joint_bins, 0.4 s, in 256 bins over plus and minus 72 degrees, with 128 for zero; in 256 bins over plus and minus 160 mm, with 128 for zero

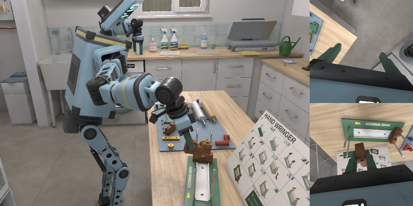R joints 116 124 -83 70 -89 83 145, 94 -843 235, 32 -16 -93, 35 94 -4, 23. L joints 122 63 -79 117 -73 108 -122, 388 304 336, 0 0 -100, 0 100 0, 110. Torso joints 472. Base. Camera -334 -1443 689, 41 83 -38, 89 -45 -1

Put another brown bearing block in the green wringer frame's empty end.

138 129 125 115 129 109 136 1 128 128 128 128 128 128 128 255 128 128 128 128
